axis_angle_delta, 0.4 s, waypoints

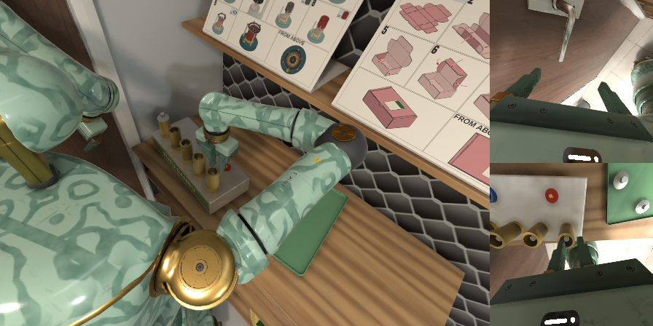R 407 -120 192, 0 0 -100, -29 -96 0, 22. L 310 252 283, 2 67 -74, -25 -72 -65, 110. Base. Camera -32 -308 772, 63 15 -76, 32 -94 8

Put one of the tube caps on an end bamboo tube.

right position: 1.4 -9.3 -2.0; rotation: -0.02 0.04 -1.00 6.1; gripper: 3.0
left position: 0.0 -0.1 0.0
base: 0.0 0.0 0.0
